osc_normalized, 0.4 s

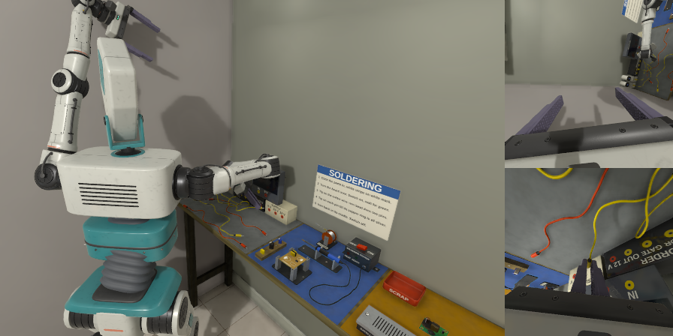R 484 -433 866, 4 -60 -80, 99 -8 11, 10. L 452 41 1616, 62 -64 -45, -51 10 -85, 128. Base. Camera -722 -426 1516, 94 2 -34, 4 -100 4

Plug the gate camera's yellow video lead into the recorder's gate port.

[0.280, 0.251, 0.029, 0.020, -0.150, 0.699, 1.00, 0.000, 0.000, 0.000, 0.000, 0.000, 0.000, -1.00, 0.000, 0.000, 0.000]
